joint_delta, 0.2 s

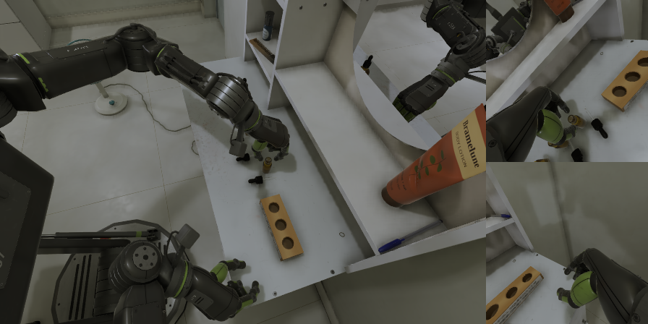R joints 77 33 -100 129 -159 111 -7, 468 -118 56, 65 29 -70, 41 -91 0, 17, tips 15 24 124, 15 69 125, 6 43 74, -10 40 66, -22 39 60. L joints 76 39 -75 97 52 -72 50, 577 147 68, 1 0 -100, -99 15 -1, 15, tips 15 -26 124, 15 -68 125, 7 -43 74, -10 -41 65, -21 -39 60. Torso joints 279. Base. Camera 428 -161 594, 13 50 -86, 98 -19 4

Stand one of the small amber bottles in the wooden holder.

Rt500500500i500500500m500500500r500500500l500500500 L489500498496493509505499t500500500i500500500m500500500r500500500l500500500 B500500500
